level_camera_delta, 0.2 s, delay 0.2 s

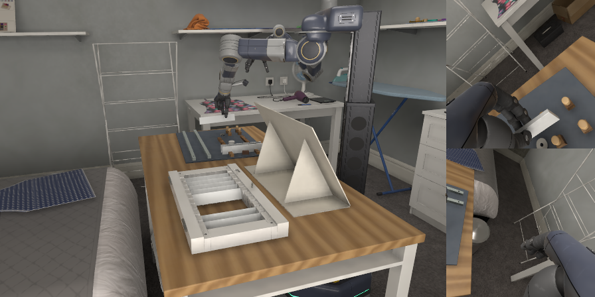R 190 163 1902, 0 100 0, -96 0 29, 96, tips 15 -12 123, 21 106 124, 4 106 125, -13 107 122, -28 104 102. L 5 373 1697, 1 100 -6, 23 -6 -97, 2, tips 15 -38 124, 24 -55 125, 6 -55 125, -10 -41 57, -21 -40 52. Base. Camera 490, -1 31 95, 100 2 0

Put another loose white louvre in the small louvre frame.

R500500500500500500500 L471501383490500498498t501489496i499504498m499505497r500499499l500499499 B500500500
